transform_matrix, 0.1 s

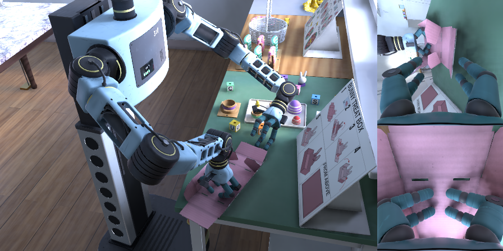R 356 -87 732, 0 -1 -100, -97 24 -1, 18, tips 19 -17 107, 19 17 106, -19 16 106, -19 -17 106. L 430 146 795, -22 -88 -42, 10 40 -91, 66, tips 18 41 131, 19 -41 131, -19 -41 131, -19 40 131. Base. Camera 647 -873 1648, -35 72 -60, 92 39 -7
right matrix: -0.236 -0.972 0.005 0.356 -0.972 0.236 -0.007 -0.087 0.006 -0.006 -1.000 0.732; gripper: 0.018; thumb: 0.019 -0.017 0.107; index: 0.019 0.017 0.106; middle: -0.019 0.016 0.106; ring: -0.019 -0.017 0.106
left matrix: -0.971 0.102 -0.215 0.430 0.238 0.403 -0.883 0.146 -0.003 -0.909 -0.416 0.795; gripper: 0.066; thumb: 0.018 0.041 0.131; index: 0.019 -0.041 0.131; middle: -0.019 -0.041 0.131; ring: -0.019 0.040 0.131
base: 0.000 0.000 0.000

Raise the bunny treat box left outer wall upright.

right matrix: -0.235 -0.972 -0.006 0.355 -0.972 0.235 -0.002 -0.088 0.003 0.005 -1.000 0.722; gripper: 0.021; thumb: 0.019 -0.019 0.109; index: 0.019 0.019 0.108; middle: -0.019 0.019 0.109; ring: -0.019 -0.018 0.108
left matrix: -0.972 0.097 -0.216 0.432 0.237 0.399 -0.886 0.146 0.000 -0.912 -0.410 0.790; ring: -0.019 0.041 0.131
